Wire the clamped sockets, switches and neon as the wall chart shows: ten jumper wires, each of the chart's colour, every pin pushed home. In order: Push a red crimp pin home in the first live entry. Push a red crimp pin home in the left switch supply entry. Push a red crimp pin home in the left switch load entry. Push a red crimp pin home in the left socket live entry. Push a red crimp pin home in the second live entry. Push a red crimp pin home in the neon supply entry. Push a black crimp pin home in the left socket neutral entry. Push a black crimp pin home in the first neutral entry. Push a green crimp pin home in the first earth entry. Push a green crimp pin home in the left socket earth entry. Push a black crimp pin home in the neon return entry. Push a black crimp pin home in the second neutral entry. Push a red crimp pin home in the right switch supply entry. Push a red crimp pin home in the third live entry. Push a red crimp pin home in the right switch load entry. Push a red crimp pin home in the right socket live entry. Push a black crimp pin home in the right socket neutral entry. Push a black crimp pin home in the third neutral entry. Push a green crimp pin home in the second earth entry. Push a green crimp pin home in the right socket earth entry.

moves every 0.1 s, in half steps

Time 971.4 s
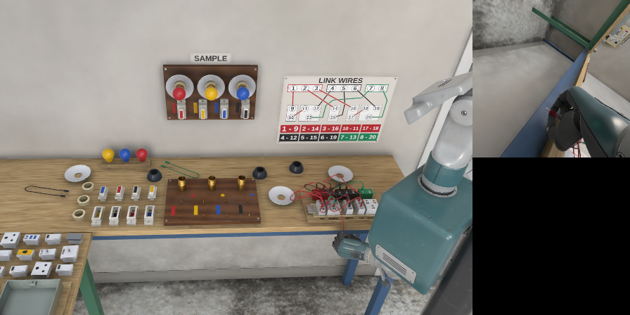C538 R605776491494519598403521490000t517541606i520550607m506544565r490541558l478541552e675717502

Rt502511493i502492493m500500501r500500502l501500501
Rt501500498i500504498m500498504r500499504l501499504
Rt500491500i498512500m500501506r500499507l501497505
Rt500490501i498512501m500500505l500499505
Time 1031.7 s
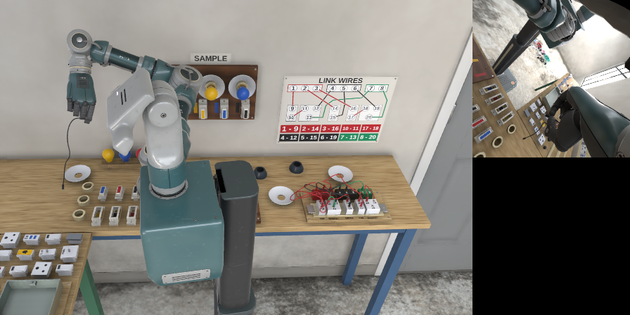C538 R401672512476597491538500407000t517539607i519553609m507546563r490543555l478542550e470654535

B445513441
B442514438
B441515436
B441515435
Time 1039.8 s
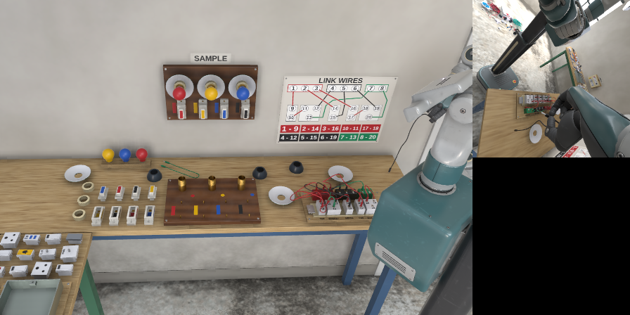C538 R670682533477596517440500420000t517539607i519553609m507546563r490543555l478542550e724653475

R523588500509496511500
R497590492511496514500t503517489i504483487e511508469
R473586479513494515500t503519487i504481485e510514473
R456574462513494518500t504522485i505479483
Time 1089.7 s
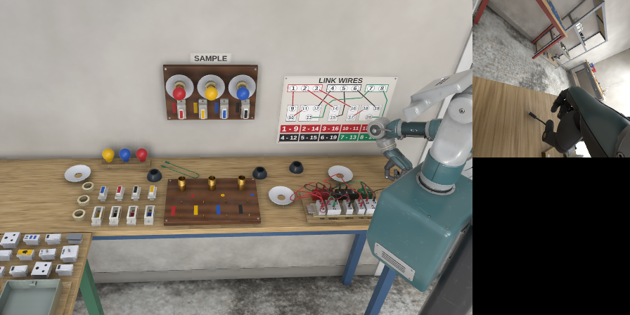C538 R661753536492595469584490447007t518531607i518563608m506543574r490540566l479539560e696676511

R503522506517498489500t501509496i501491496m500500498r500500498l500501498
R504534507523498486500t500502499i500498499m500500501r500501500l501500500
R506540508523498486500t501509497i502492497m500500499r500500498l500500499
R504536504517498489500t499497502i499503502m500501502r500500501l500500501
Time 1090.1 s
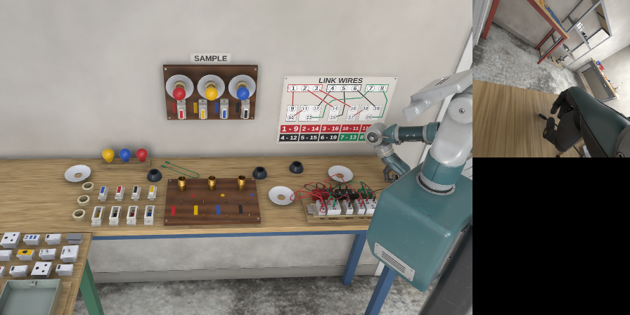C538 R663760538501598482584489447000t518536604i519558606m506543573r490540565l479539559e695678512

R503528503511498494500i499503502
R503518500
R500512497
hold
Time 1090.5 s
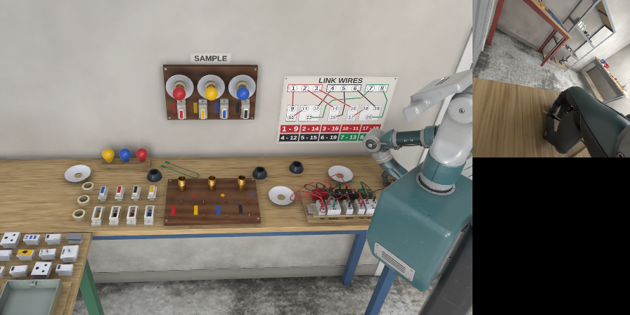C538 R663765539504599487584490447004t517534606i518561607m506544575r490540566l478539560e694680512

R500502497t500499501
hold
Rt500498502
R500500497
R500494497t500497502
R499490496
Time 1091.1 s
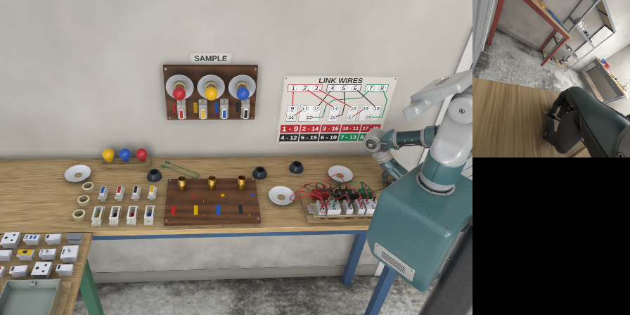C538 R663764539504599487584490447005t517532607i518561607m506544575r490540566l478539560e694680512

R499490496
Rt500501500
R500496497
Rt500501499
Rt500503499i500498500
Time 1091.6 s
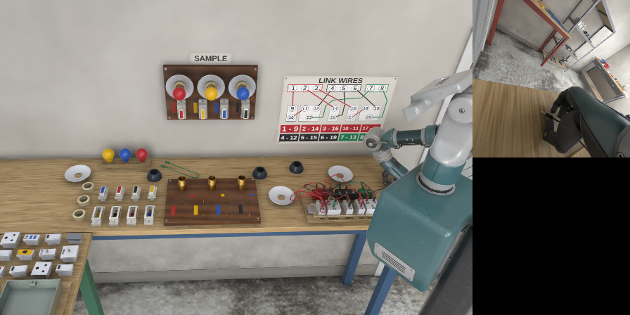C538 R663764539504599487584490447005t517533607i518561607m506544575r490540566l478539560e694679512

Rt500505499i500496500
Rt500504500i500495500
Ri500495500
Rt500501500i500495500
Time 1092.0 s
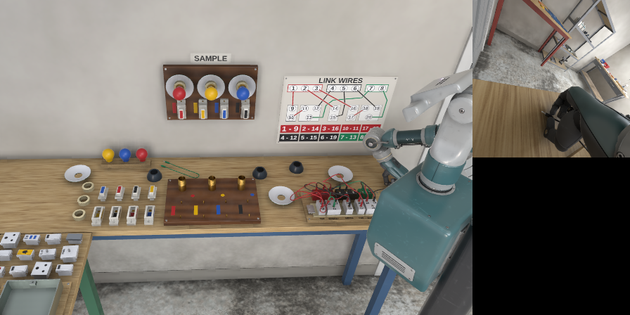C538 R663763539504599487584490447000t517537606i519556608m506544574r490540566l478539560e694679512

Rt500501500i501495500
Rt500502500
Rt501503497i501496497m500500499
Rt502514490i503487490m500500497r500500498l501500498
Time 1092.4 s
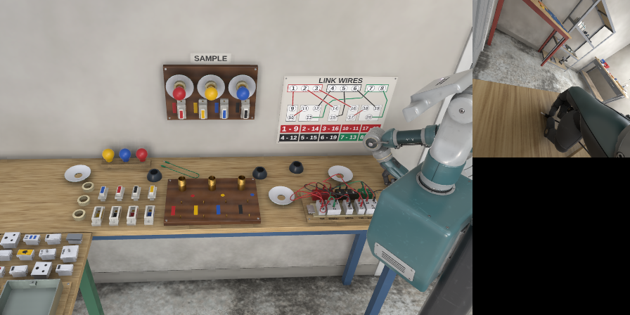C538 R663763539504599487584490447000t518537606i519554608m506544574r490540566l478539560e694679512

Rt504523482i505479482r500500497
Rt504526480i506477480m500500497l501500497
Rt504527480i506476480m500500497r500500497
Rt504527479m500500497r500500497l501500498
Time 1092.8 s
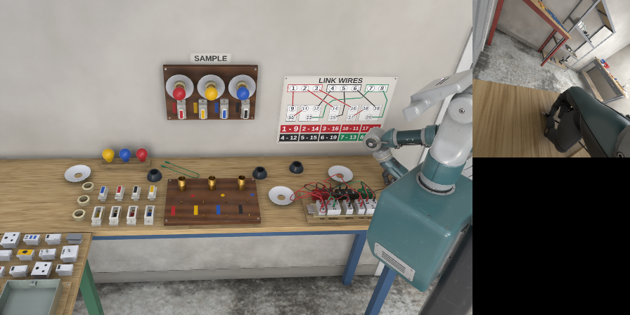C538 R663763539504599487584490447000t518537607i519553608m506544570r490540562l479539556e694679512

Ri506476479m500500497r500500497l500500498
Rm500500497r500500497l500500498
hold
Rm500500497r500501497l500501498
R500496497
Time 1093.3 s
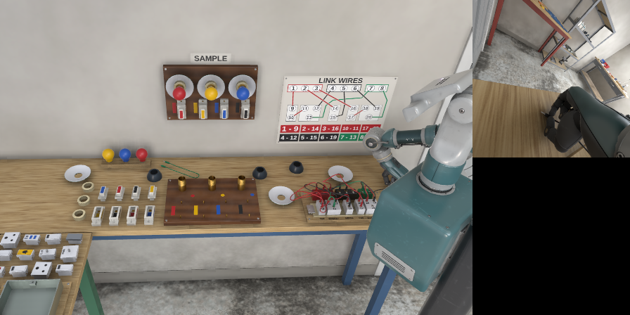C538 R663763539504599487584490447000t518538607i519554608m506544565r490541558l479540553e694679512

R500490497m500500497l500501498
R500480497
R500472497m500501498r499501499l500501499
R499470499
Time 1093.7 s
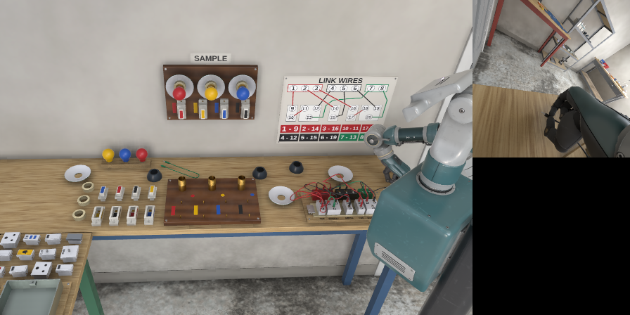C538 R663759539504599487584490447000t518538607i519554608m506545563r490541557l478541552e695678512

R497474497
R500484497r500502499
hold
R500498497
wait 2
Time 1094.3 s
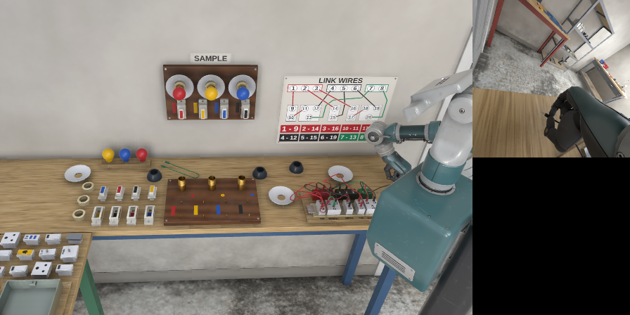C538 R663757539504599487584490447000t518538607i519554608m506545562r490543556l478541551e696677511

R499480493499506501500
R500458489496512507500
R500434486494518511500
R496420482492522517500
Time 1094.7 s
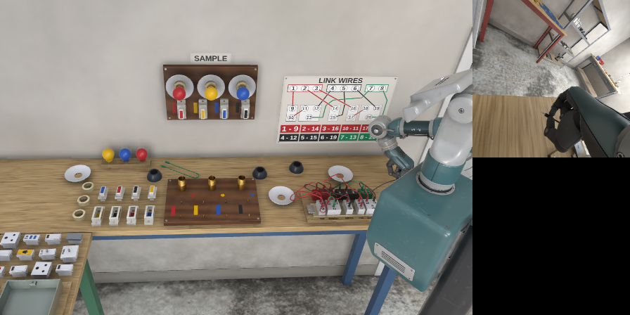C538 R663749538498599484580492441000t518538607i519554608m506545562r490543556l478541551e699673509

R486408480490528521500
R476404482486534526500
R457408486482538530500
R439418491479540536500
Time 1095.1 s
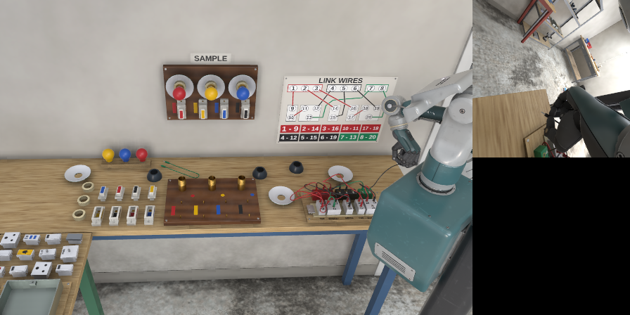C538 R659731534480596479568498427000t518538607i519554608m506545562r490543556l478541551e704667506

R422436496478540537500
R409454498478540540500
R400474496479538541500
R400490488482532541500
